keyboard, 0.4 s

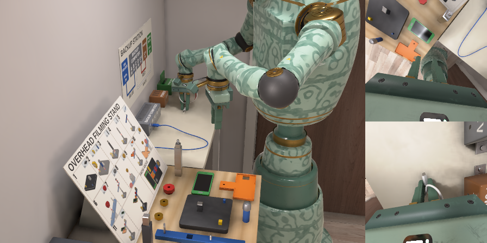R -2 832 1696, -3 99 -14, -98 0 19, 10. L 97 639 1191, 0 100 0, -19 0 98, 28. Base. Camera 846, -1 47 88, 100 1 0

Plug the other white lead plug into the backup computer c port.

R> f1 i1 x5
